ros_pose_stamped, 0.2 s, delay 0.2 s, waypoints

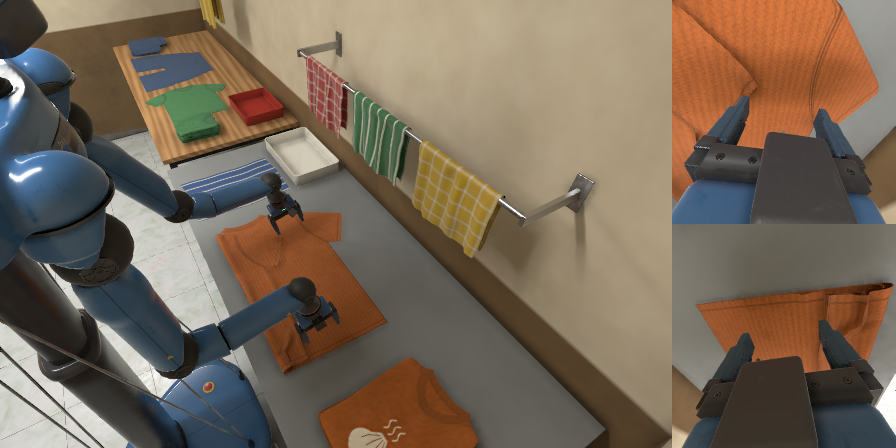R 466 -201 94, 21 -1 -98, -98 4 -21, 94. L 596 262 84, 21 -1 -98, 98 -4 21, 94. Base. Camera 183 -756 1133, 38 61 -70, 85 -53 -1
right_pose: {position: {x: 0.4655, y: -0.2013, z: 0.0938}, orientation: {x: -0.689, y: 0.716, z: -0.076, w: 0.075}}
right_gripper: {position: 0.0939}
left_pose: {position: {x: 0.5956, y: 0.2617, z: 0.0836}, orientation: {x: 0.717, y: 0.689, z: 0.075, w: 0.077}}
left_gripper: {position: 0.0938}
base: {forward: 0.0000, left: 0.0000, turn_left: 0.000}

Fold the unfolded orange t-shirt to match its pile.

right_pose: {position: {x: 0.4676, y: -0.2013, z: 0.0927}, orientation: {x: -0.689, y: 0.717, z: -0.075, w: 0.074}}
left_pose: {position: {x: 0.5973, y: 0.2612, z: 0.0812}, orientation: {x: 0.717, y: 0.689, z: 0.074, w: 0.076}}
base: {forward: 0.0457, left: 0.0000, turn_left: 0.000}
